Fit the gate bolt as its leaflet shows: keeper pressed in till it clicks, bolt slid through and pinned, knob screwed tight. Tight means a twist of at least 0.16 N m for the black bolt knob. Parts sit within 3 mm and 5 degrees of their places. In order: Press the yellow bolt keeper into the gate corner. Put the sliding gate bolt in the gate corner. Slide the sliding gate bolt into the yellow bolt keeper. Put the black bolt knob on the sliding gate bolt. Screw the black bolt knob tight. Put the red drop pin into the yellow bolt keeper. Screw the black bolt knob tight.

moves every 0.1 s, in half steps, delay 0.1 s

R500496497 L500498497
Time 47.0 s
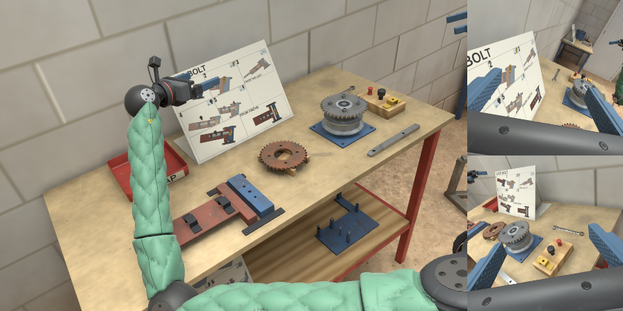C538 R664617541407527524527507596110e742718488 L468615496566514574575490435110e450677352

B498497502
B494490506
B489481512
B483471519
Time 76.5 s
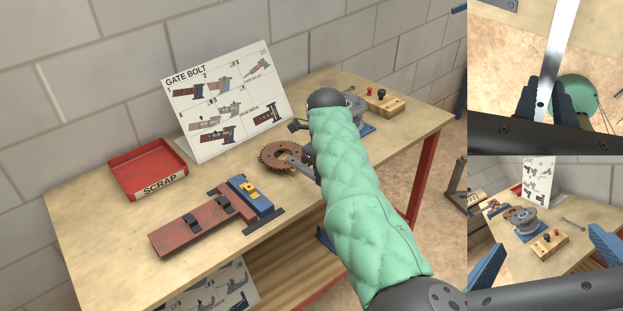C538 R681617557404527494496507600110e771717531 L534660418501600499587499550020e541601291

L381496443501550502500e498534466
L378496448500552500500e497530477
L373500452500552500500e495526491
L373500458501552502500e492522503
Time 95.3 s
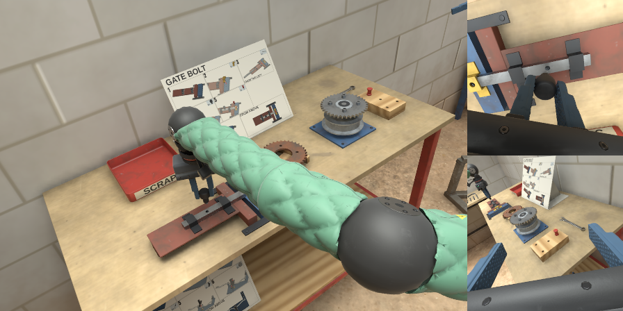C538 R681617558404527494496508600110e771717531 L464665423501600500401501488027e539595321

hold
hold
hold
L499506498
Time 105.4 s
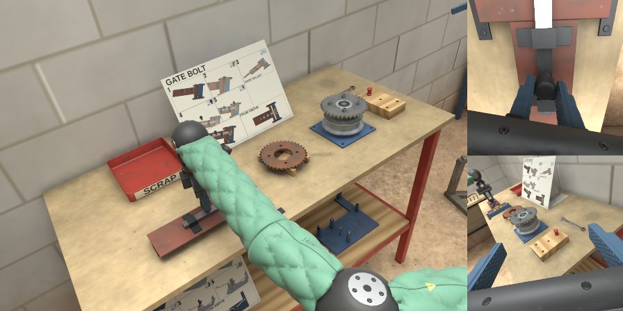C538 R681617558404527494496508600110e771717531 L463672423500600500511500401027e531624316

L502498496500610500500
L500498497500604500500
L500498497500572500500
L500498497500530500500
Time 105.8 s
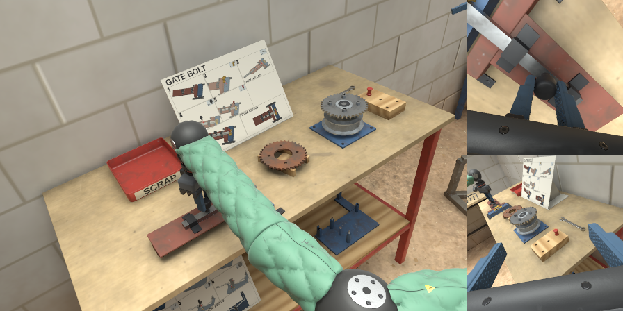C538 R681617558404527494496508600110e771717531 L463672423500600500438500421027e531625316

hold
hold
L500498497500500500510
L500498497500500500508
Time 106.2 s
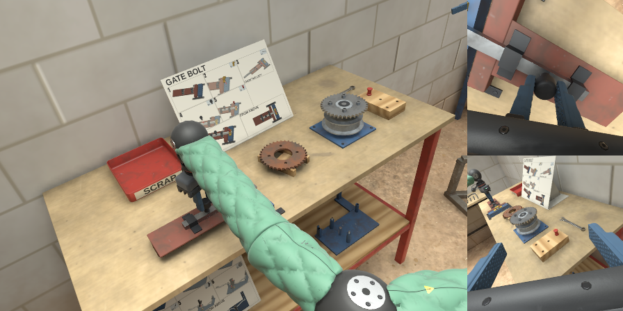C538 R681617558404527494496508600110e771717531 L463672423500600500433500425027e531625316

hold
hold
L502496496500496500500
L502496496500462500500
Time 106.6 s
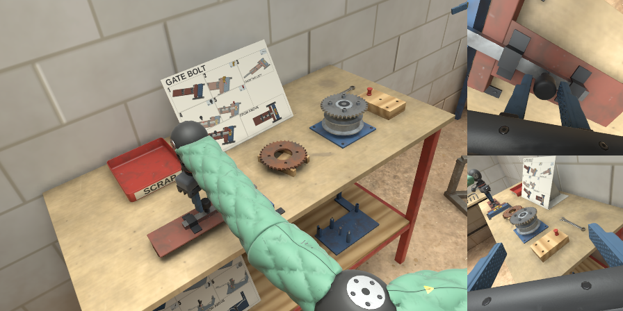C538 R681617558404527494496508600110e771717531 L463672423500600500433500425035e531625316

L500496497500420500500
L500498497500400500500e501494514
L500498497500392500500
L500496497501392502500
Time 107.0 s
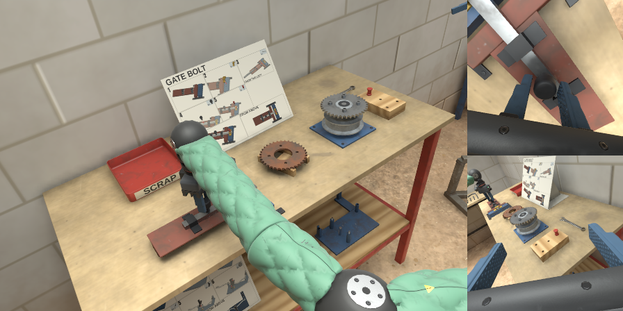C538 R681617558404527494496508600110e771717531 L463672423500600500486500401035e532623316

L500498497501392502500
L500498497502394499500
L500498497502392499500e499496518
L500498497500392500500
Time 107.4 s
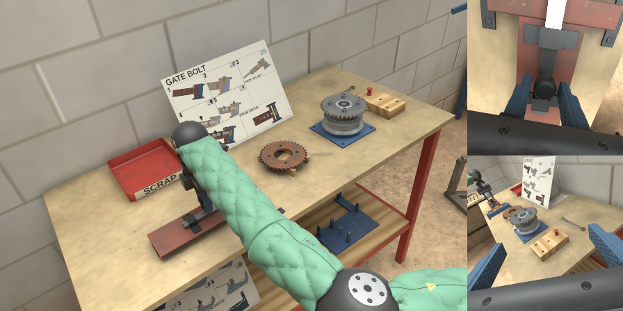C538 R681617558404527494496508600110e771717531 L463672423500600500555500416035e532623316

L500496497500390500500
L500498497500392500500
L500498497500394500500e499498518
L502498499500392500500
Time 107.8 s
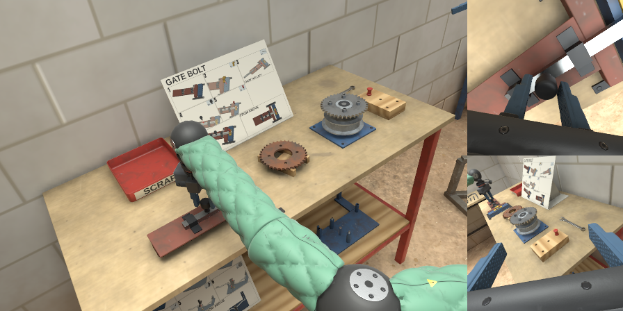C538 R681617558404527494496508600110e771717531 L463672423500600500598500483035e532622316

L503496498500390500500
L502496496500394500500e501496514
L500496497501394502500
L500496497501394502500
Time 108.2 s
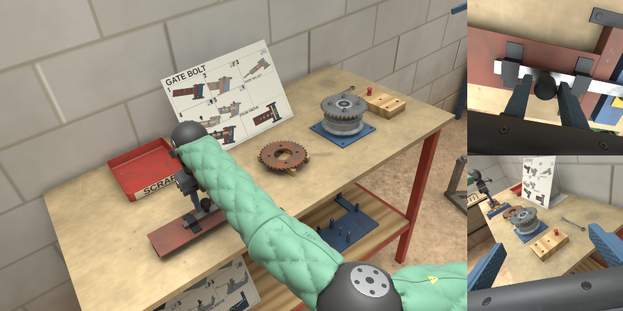C538 R681617558404527494496508600110e771717531 L463672423500600500580500560035e532620316

L500500497500390500500
L500500497500392500500e500494520
L500498497500392500500
L502496496500394500500
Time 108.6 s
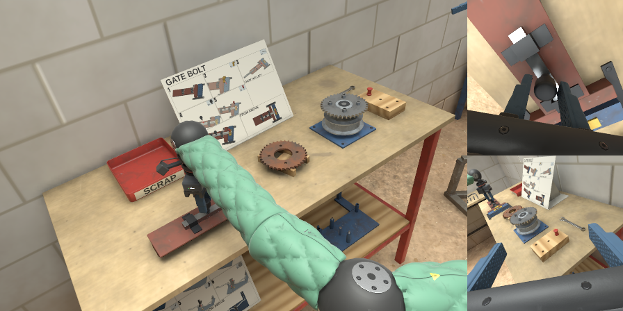C538 R681617558404527495496507600110e771717531 L463673423500600500511500599035e533618316

L500496497500392500500
L500496497502392499500e499496518
L502498499502390499500
L502498499500392500500
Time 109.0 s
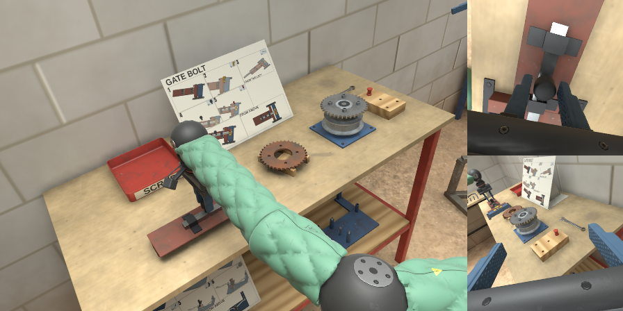C538 R681617558404527494496508600110e771717531 L463672423500600500436500577035e533616316

L502498499500394500500e502488522
L500496497500412500465e505480519
L502496496500456500500
L501498494500488500500
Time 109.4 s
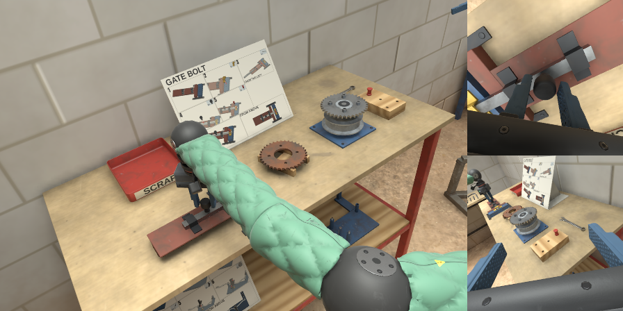C538 R681617558404527494496508600110e771717531 L463672423500600500400500508035e534612317

L499498496
hold
hold
L500498497500522500500
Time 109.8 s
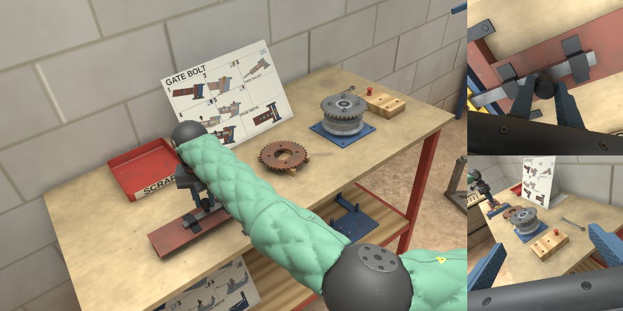C538 R681617558404527494496508600110e771717531 L463672423500600500400500506027e534612317

L500498497500564500500e494528512
L499498496500596500500
L499498496500608500500
L500498497500610500500
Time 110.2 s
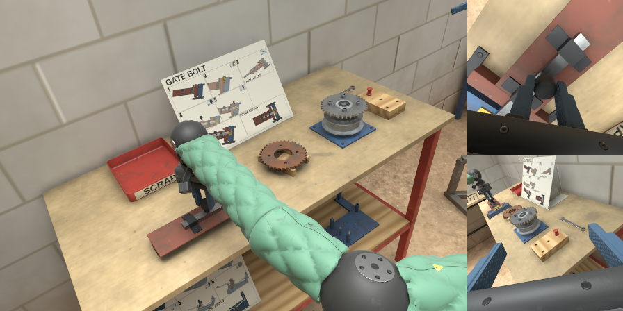C538 R681617558404527494496508600110e771717531 L463672423500600500416500554027e533615317

L502498499500610500500e498512517
L502498499500606500500
L502498499500610500500
L502498499500608500500
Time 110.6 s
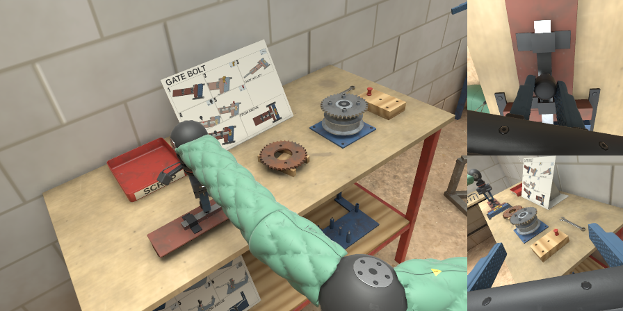C538 R681617558404527494496508600110e771717531 L463672423500600499483501598027e533617317

L502498499500606500500
L502498496500610500500e499510511
L502498496501610502500
L502498499500608500500
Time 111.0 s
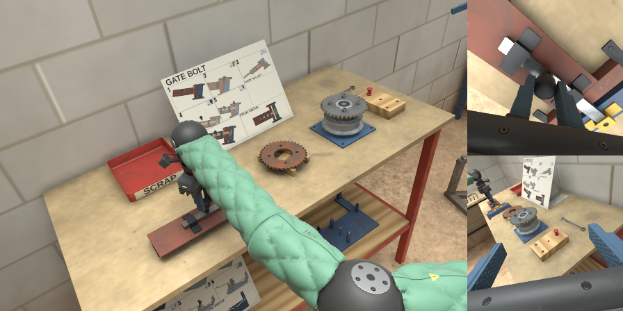C538 R681617558404527494496508600110e771717531 L463672423500600500567500574027e532619316

L502498499500608500500
L502498499500610500500e498510517
L500498497500608500500
L500498497500608500500
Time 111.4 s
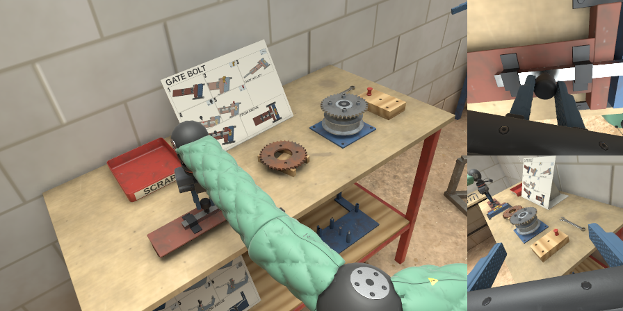C538 R681617558404527494496507600110e771717531 L463672423500600500599500512027e532621316

L500498497500610500500
L500498497500606500500
L500498497500606500500e498508517
L502498499500610500500
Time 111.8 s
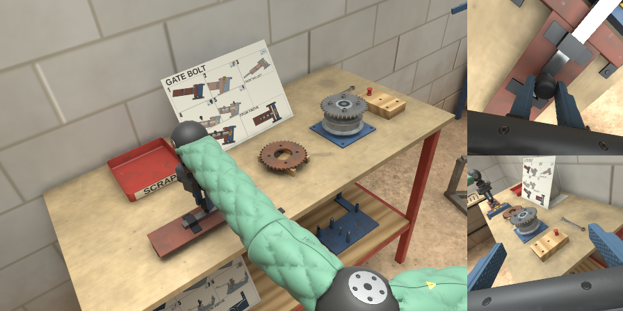C538 R681617558404527494496508600110e771717531 L463672423500600500577500436027e532623316

L503498498500608500500
L502498496500610500500
L500498497500606500500e498508517
L500498497500608500500
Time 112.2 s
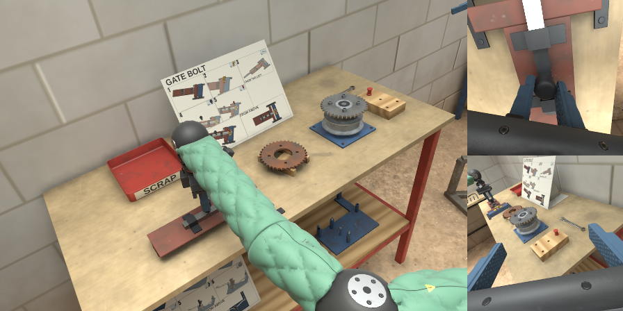C538 R681617558404527494496508600110e771717531 L463672423500600500506500400027e532624316

L500498497500608500500
L500498497500602500500
L500498497500562500500
L500498497500522500500
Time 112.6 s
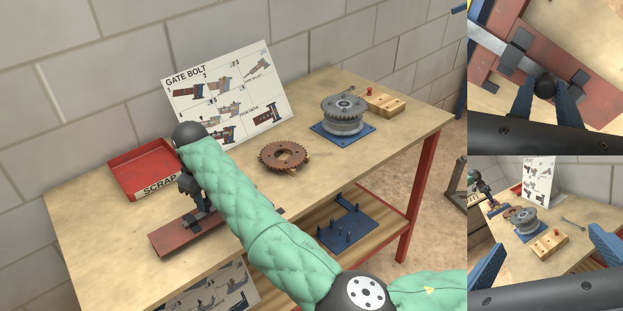C538 R681617558404527494496508600110e771717531 L463672423500600500436500423027e531625316

hold
hold
L499498496500500500510
L499498496500500500508
hold
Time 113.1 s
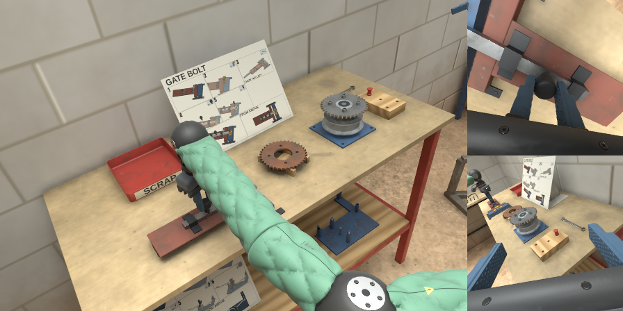C538 R681617558404527494496508600110e771717531 L463672423500600500433500426027e531625316

hold
L503498498500492500500
L503498498500454500500e500498516
L500498497500414500500
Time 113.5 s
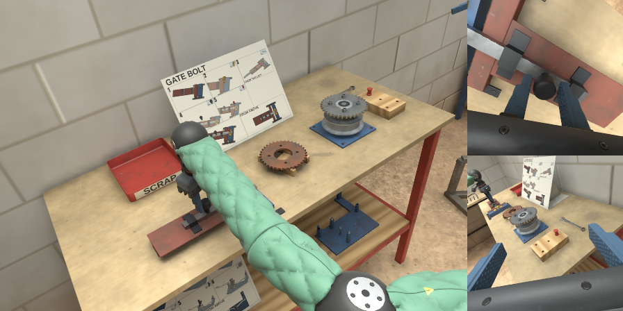C538 R681617558404527494496508600110e771717531 L463673423500600500445500416035e531625316

L500496497500396500500
L500498497502392499500
L500498497502392499500e500498516
L500498497500392500500
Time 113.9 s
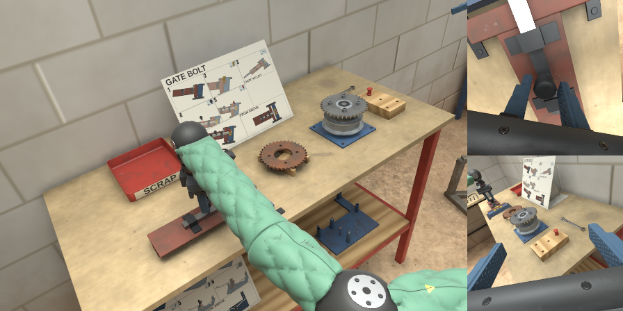C538 R681617558404527494496508600110e771717531 L463673423500600500511500401035e531624316

L502496499500392500500
L502496499501394502500
L500498497501392502500e500494516
L500498497500390500500
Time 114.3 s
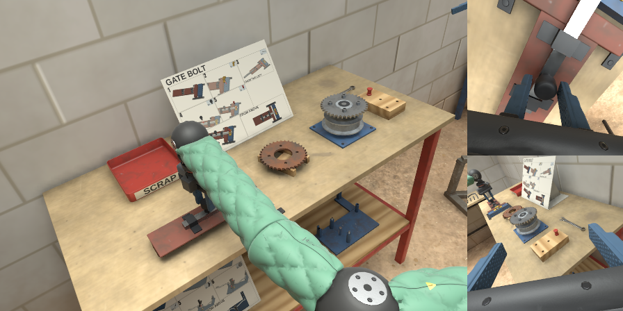C538 R681617558404527494496508600110e771717531 L463673423500600500585501448035e532622316

L500496497500392500500
L500498497500392500500
L500498497500392500500
L500498497500392500500e502492516
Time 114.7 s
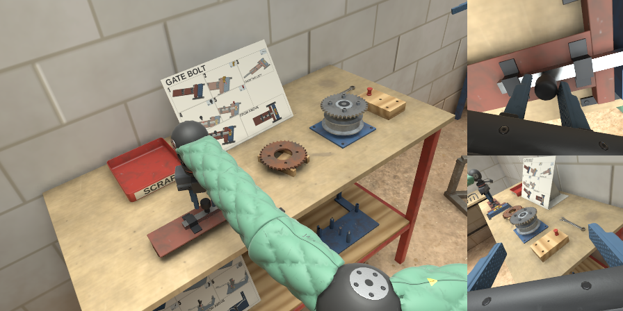C538 R681617558404527494496508600110e771717531 L463673423500600500599500517035e532621316

L502498496500392500500
L503496498501390502500
L502498499501392502500
L500498497502392499500
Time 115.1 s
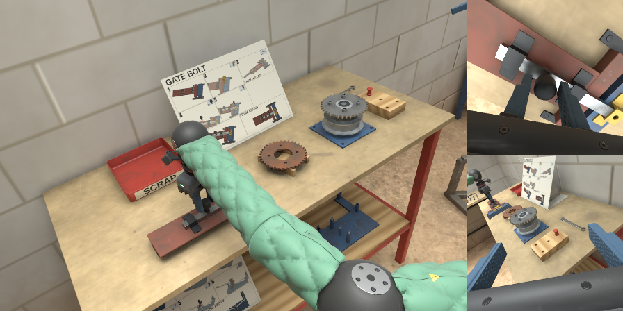C538 R681617558404527494496508600110e771717531 L463673423499600500547501588035e532619316

L500498497502392499500e499494521
L500498497500394500500
L500496497500392500500
L500496497500390500500
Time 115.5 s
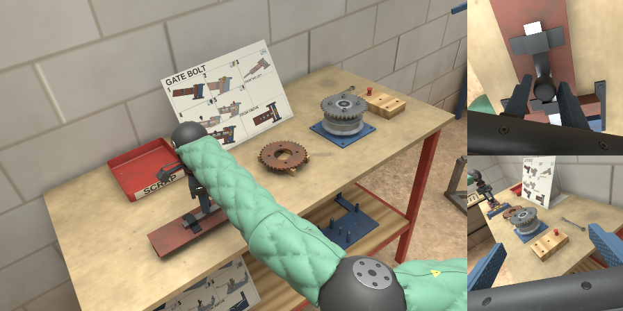C538 R681617558404527494496508600110e771717531 L463673423500600500478500598035e533617316

L500496497500394500500
L500498497500390500500e500494520
L502498496500392500500
L503496498500392500465e502488519
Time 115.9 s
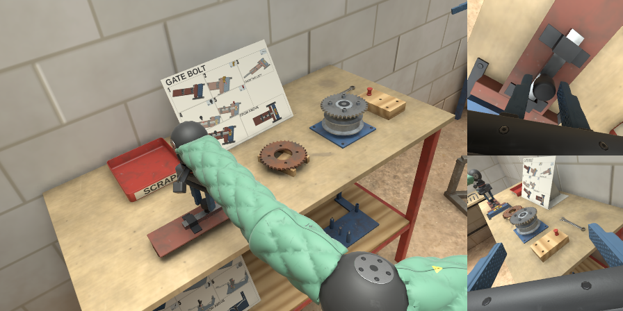C538 R681617558404527494496507600110e771717531 L463673423500600500414500550035e533616317

L500496497500422500500e503484520
L500496497502464499500
hold
L499496496500500500500
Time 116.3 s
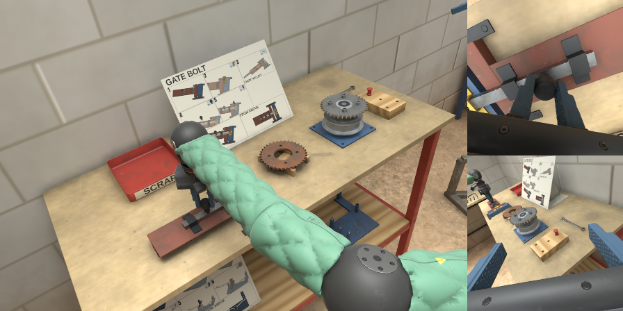C538 R681617558404527494496508600110e771717531 L463673423500600500400500506027e534612317

L499496496500530500500e495518517
L500496497500572500500
L500496497500600500500
L502496496500606500500
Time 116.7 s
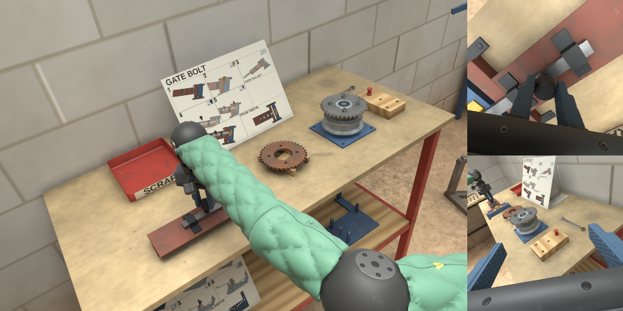C538 R681617558404527494496508600110e771717531 L463673423500600500409500541027e533614317

L502496496500606500500
L502496499500608500500
L502496499500608500500
L502498499500608500500e498510517
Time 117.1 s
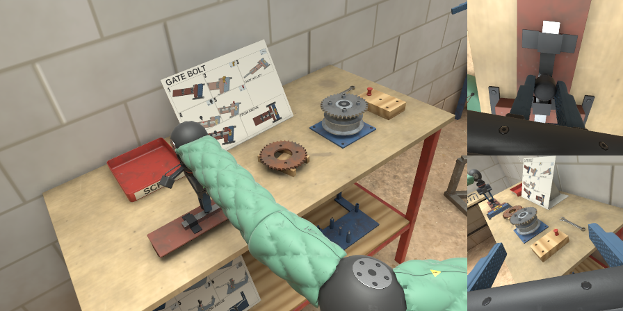C538 R681617558404527494496507600110e771717531 L463673423500600500476501597027e532618316

L500498497500610500500
L500498497500608500500
L500498497500610500500
L500498497500608500500
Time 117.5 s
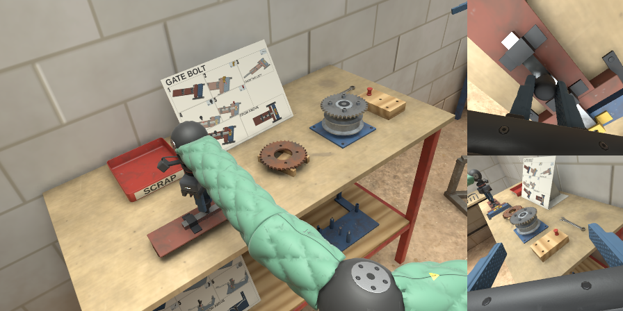C538 R681617558404527494496508600110e771717531 L463673423500600499546500589027e532619316

L500498497500608500500e500510513
L500498497501608502500
L500498497500608500500
L500498497500610500500
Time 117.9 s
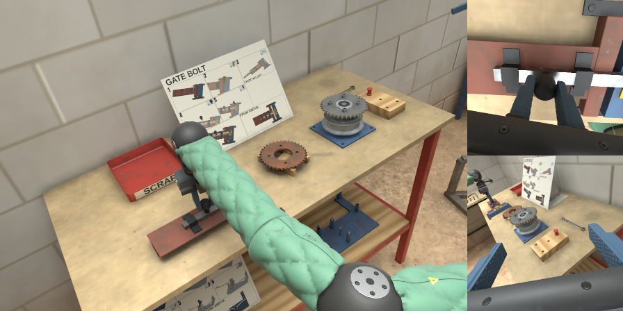C538 R681617558404527494496508600110e771717531 L463673423500600500596500528027e532621316

L500498497500610500500e500508513
L502498496500610500500
L502498496500608500500
L500498497500606500500
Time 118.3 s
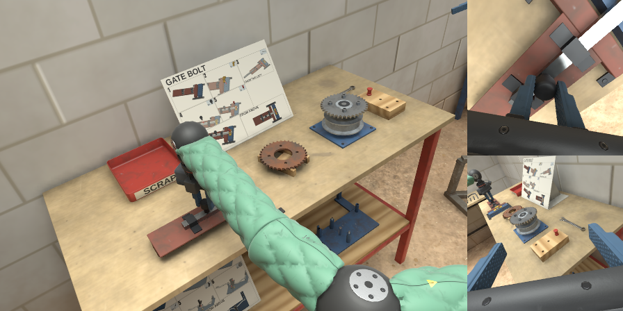C538 R681617558404527494496508600110e771717531 L463673423500600500586500449027e532622316

L500498497500608500500
L500498497500610500500e498508517
L500498497500608500500
L500498497500608500500
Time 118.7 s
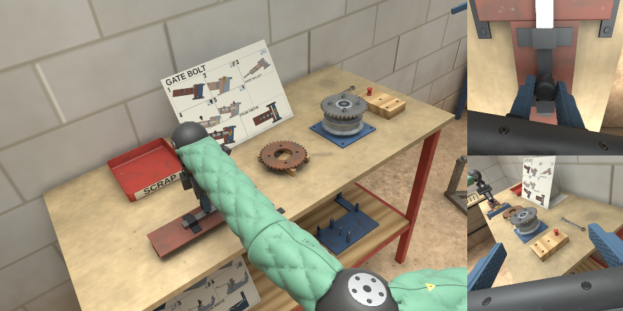C538 R681617558404527494496507600110e771717531 L463673423500600500522500402027e532624316

L500498497500608500500
L500498497500608500500
L500498497500596500500e500506516
L500498497500556500500
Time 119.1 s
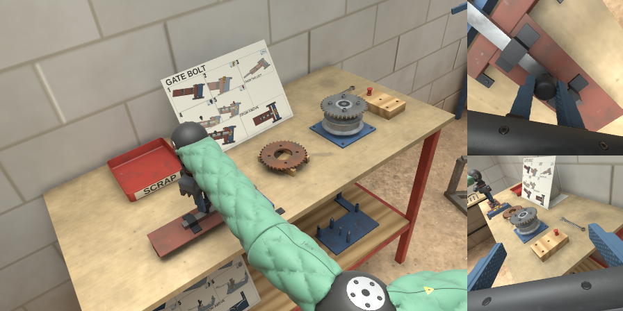C538 R681617558404527494496507600110e771717531 L463673423500600500445500416027e531625316

hold
hold
L500496497500500500510
L500496497500500500508
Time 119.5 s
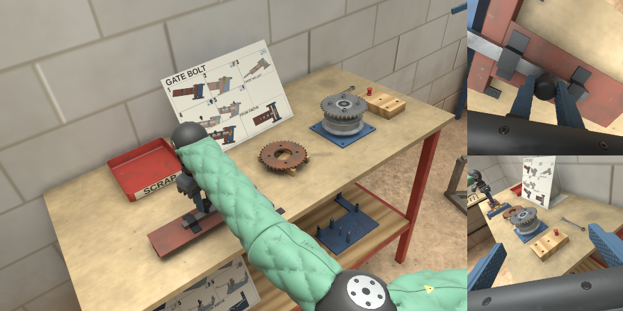C538 R681617558404527494496508600110e771717531 L463673423500600500433500426027e531625316

hold
hold
hold
L502498499501466502500
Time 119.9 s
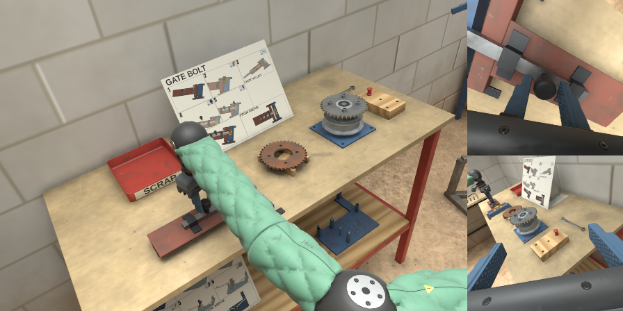C538 R681617558404527494496507600110e771717531 L463673423500600500433500426035e531625316

L500498497501422502500
L502498496502398499500
L502498496502392499500e500494516
L500498497500388500500
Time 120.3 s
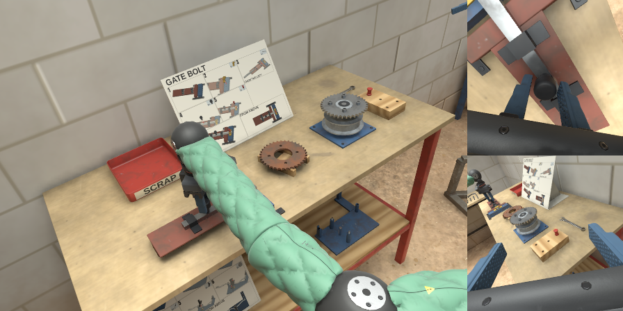C538 R681617558404527494496508600110e771717531 L463673423500600500495500400035e532624315

L500496497500388500500
L500498497500390500500
L500498497500388500500
L500498497500388500500
